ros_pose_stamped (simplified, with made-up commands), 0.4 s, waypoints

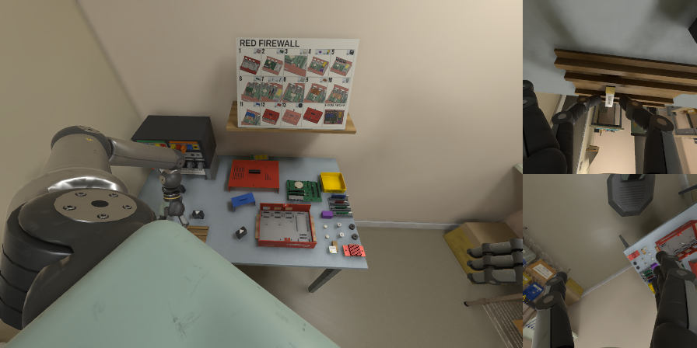R 384 -270 1329, 0 0 -100, 0 100 0, 126, tips 0 -75 145, 23 74 147, 0 74 147, -23 74 147. L 182 521 900, -53 -29 -80, 52 -85 -4, 25, tips 0 23 145, 23 -103 129, 0 -20 147, -23 -102 129. Base. Camera 117 45 1655, 53 36 -76, 56 -83 0
right_pose: {position: {x: 0.3837, y: -0.2704, z: 1.3291}, orientation: {x: 0.000, y: -1.000, z: 0.000, w: 0.002}}
right_gripper: {position: 0.1261}
right_thumb: {thumb_x: 0.0000, thumb_y: -0.0753, thumb_z: 0.1451}
right_index: {index_x: 0.0230, index_y: 0.0736, index_z: 0.1467}
right_middle: {middle_x: 0.0000, middle_y: 0.0736, middle_z: 0.1467}
right_ring: {ring_x: -0.0230, ring_y: 0.0736, ring_z: 0.1467}
left_pose: {position: {x: 0.1817, y: 0.5208, z: 0.8996}, orientation: {x: 0.910, y: 0.264, z: -0.312, w: 0.069}}
left_gripper: {position: 0.0254}
left_thumb: {thumb_x: 0.0000, thumb_y: 0.0226, thumb_z: 0.1449}
left_index: {index_x: 0.0230, index_y: -0.1028, index_z: 0.1289}
left_middle: {middle_x: 0.0000, middle_y: -0.0205, middle_z: 0.1471}
left_ring: {ring_x: -0.0230, ring_y: -0.1022, ring_z: 0.1292}
base: {forward: 0.0000, left: 0.0000, turn_left: 0.000}

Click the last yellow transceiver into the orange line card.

right_pose: {position: {x: 0.3841, y: -0.2703, z: 1.3290}, orientation: {x: 0.000, y: -1.000, z: 0.000, w: 0.001}}
left_pose: {position: {x: 0.1819, y: 0.5201, z: 0.8835}, orientation: {x: 0.911, y: 0.261, z: -0.312, w: 0.069}}
left_gripper: {position: 0.0253}
left_thumb: {thumb_x: 0.0000, thumb_y: 0.0230, thumb_z: 0.1452}
left_index: {index_x: 0.0230, index_y: -0.1026, index_z: 0.1285}
left_ring: {ring_x: -0.0230, ring_y: -0.1015, ring_z: 0.1298}
base: {forward: 0.0000, left: 0.0000, turn_left: -0.001}
